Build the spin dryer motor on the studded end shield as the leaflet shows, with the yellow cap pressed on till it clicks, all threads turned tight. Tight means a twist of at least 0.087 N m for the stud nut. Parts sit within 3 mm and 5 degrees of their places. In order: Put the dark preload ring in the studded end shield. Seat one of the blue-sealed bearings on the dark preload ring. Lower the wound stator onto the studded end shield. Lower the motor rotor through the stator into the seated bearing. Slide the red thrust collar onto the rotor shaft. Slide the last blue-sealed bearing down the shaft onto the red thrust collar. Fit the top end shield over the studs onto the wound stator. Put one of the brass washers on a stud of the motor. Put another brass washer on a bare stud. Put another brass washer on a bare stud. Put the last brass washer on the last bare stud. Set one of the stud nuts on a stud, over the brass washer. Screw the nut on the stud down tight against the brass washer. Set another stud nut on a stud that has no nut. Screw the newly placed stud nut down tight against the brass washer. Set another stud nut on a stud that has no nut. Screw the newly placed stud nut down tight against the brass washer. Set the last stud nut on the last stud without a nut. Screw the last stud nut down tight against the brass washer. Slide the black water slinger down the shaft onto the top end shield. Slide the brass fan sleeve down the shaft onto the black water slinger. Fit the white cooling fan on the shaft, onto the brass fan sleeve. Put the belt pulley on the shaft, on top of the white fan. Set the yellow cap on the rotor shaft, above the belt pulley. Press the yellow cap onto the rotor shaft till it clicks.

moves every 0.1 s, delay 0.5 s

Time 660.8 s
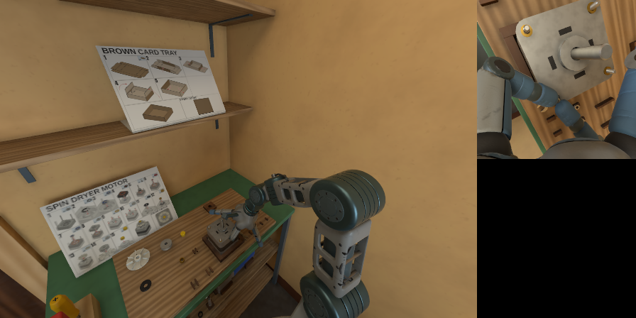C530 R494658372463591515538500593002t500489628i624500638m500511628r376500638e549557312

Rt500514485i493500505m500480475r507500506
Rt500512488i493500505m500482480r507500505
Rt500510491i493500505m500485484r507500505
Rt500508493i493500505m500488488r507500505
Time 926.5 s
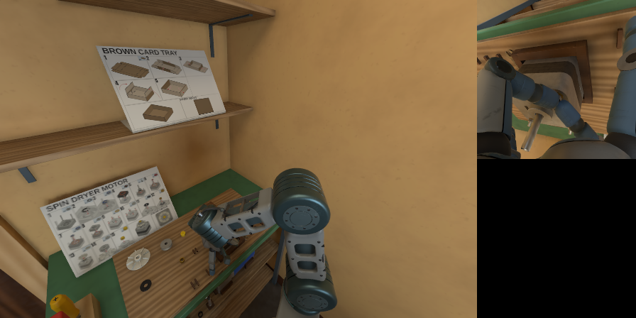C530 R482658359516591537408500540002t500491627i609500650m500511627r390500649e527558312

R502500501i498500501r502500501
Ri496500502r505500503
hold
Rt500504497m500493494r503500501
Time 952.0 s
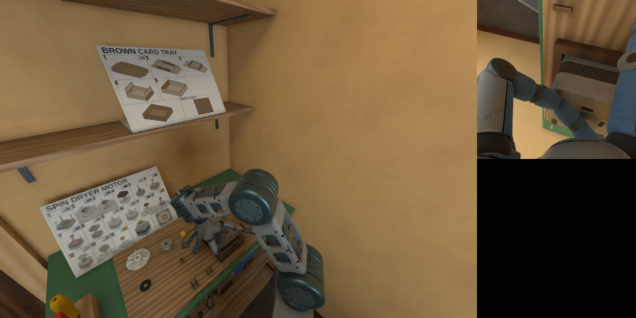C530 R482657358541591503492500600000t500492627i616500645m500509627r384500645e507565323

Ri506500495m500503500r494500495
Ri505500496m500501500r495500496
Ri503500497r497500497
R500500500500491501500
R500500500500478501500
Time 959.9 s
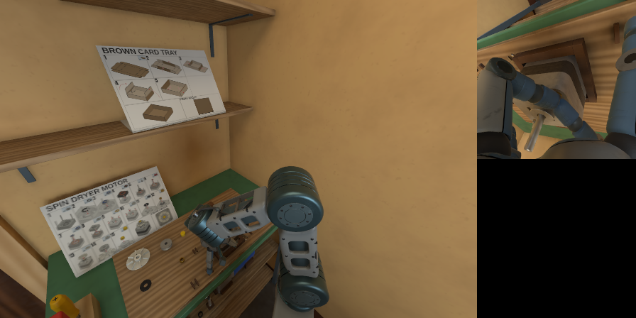C530 R481657359515591538407499538000t500491626i609500650m500508626r392500651e524557313

R501501501500521500500i501500499r502500501
R501501501500523500500
R501501501500521500500r502500501
R501501501500513500500i498500501r503500501
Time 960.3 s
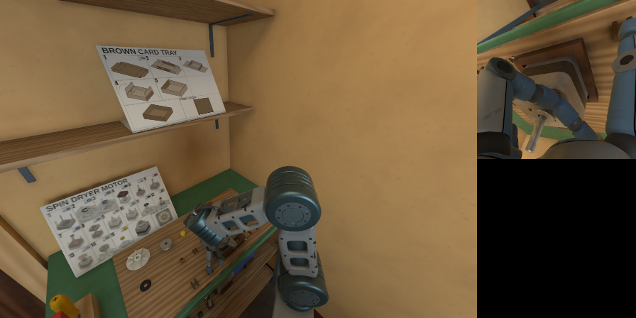C530 R481657359517592536410500543000t500491626i605500653m500508626r393500652e524558314

Ri496500502
Rr503500502
R502501500500501500500i496500502r505500502
hold
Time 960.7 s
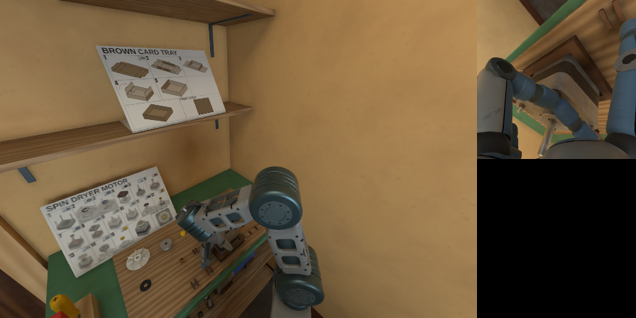C530 R481657358528591529427500569000t500491627i605500652m500508626r395500652e517559316

Ri497500502r502500501
R500500500500500500500i497500501r502500501
hold
hold
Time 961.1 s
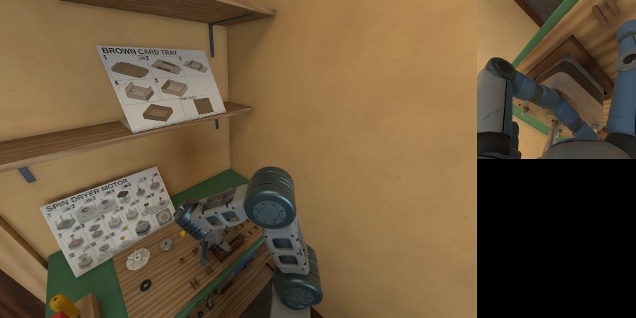C530 R482657358530591527432500574000t500491627i602500654m500508626r398500654e515560317

hold
R501501500t500512487i499500500m500484482
R502501501t500505495m500493493
Rt500499500i501500500m500501500
Rt500497500i501500500m500503500
Rt500495500m500505500
R501501500t500493501i511500494m500507501r489500494
Rt500496501i516500490m500507502r485500491
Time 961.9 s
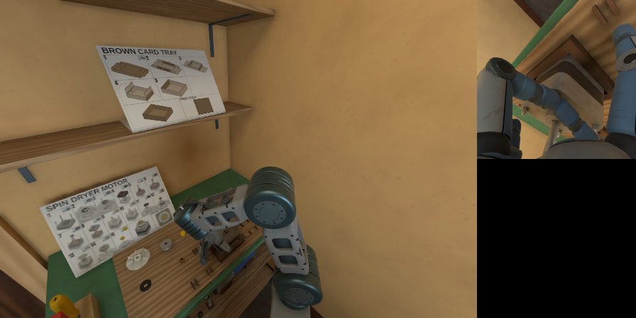C530 R481657358530591527433500574000t500491627i598500655m500508626r403500656e515560317

Ri520500487m500504502r485500491
R500500500500498500500i516500489m500501501r486500490
R500498501500488500500r489500492
R501497502500476500500i506500495r491500493
R500499500500471500500i503500497r494500495
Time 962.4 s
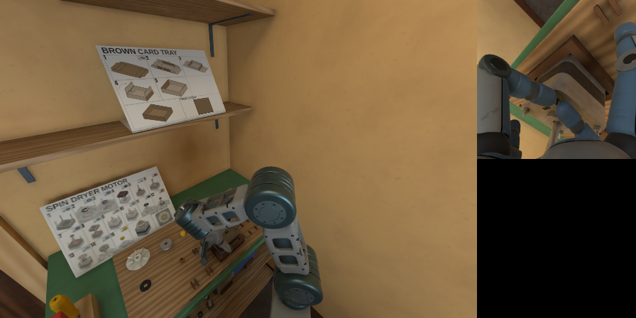C530 R482658358530591527433500574009t500485627i603500653m500513626r399500654e515560316

R499501499500473501500i502500498r495500496
R499501499500483500500
R499500499500494500500i501500499
hold
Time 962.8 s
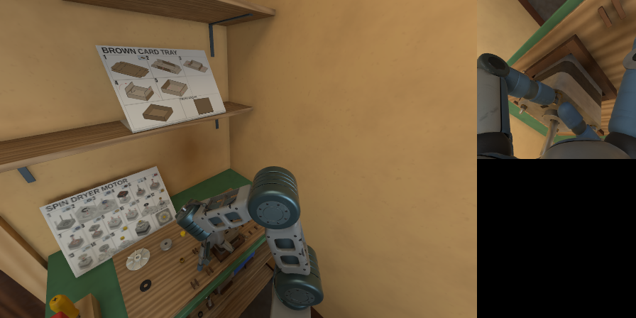C530 R482658359528591529427500569012t500485627i620500641m500516627r384500644e516559316

R500500500
Rt500505500m500495500
hold
Rt500505500m500495500
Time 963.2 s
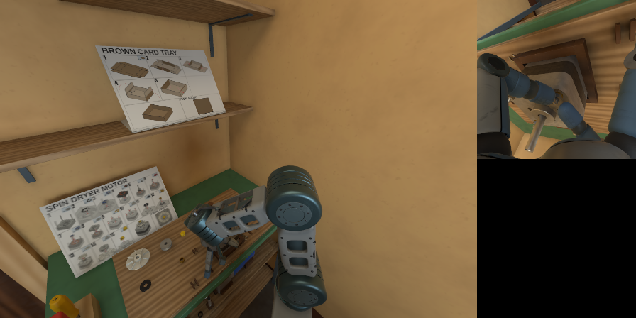C530 R481658359515591538407500537012t500485627i623500639m500515627r376500638e524557314

Rt500505500m500495500
Rt500501500m500495500
Rt500502498m500497497
Rt500502497i499500501r502500501
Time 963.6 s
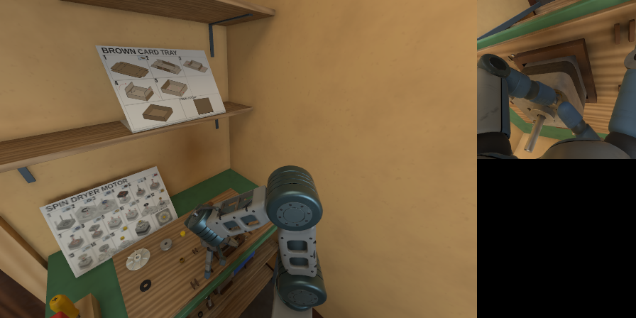C530 R481658359515591538407500538007t500487628i624500638m500514627r376500638e524557313

Rt500503497i498500502m500497496r502500502
Rr503500503
Ri498500502m500498499r504500504
Ri498500502
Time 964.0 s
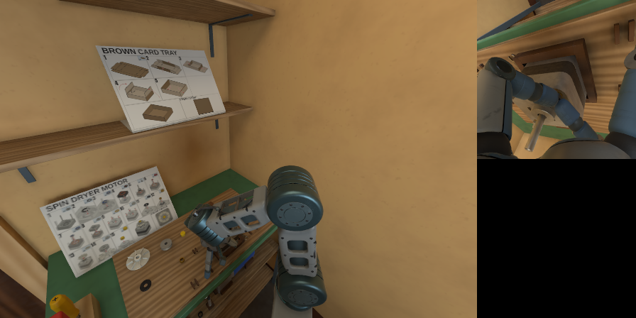C530 R481657359515591538407500538001t500490629i624500638m500510629r376500638e524557313

Rr501500501
Ri498500501
Ri499500501
Ri499500501
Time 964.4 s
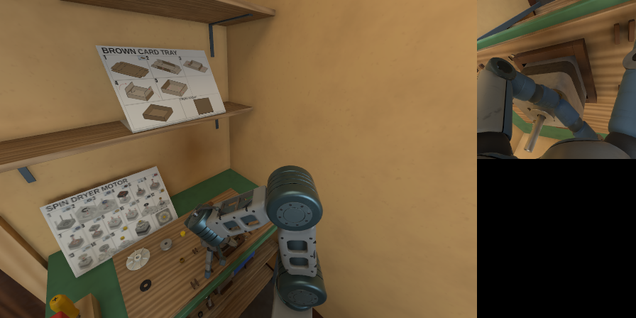C530 R481658359515591538407500538000t500491626i622500640m500509626r378500640e524557313

Ri496500503r501500500
Ri498500502
hold
Ri499500501r503500503
Ri501500499r502500502
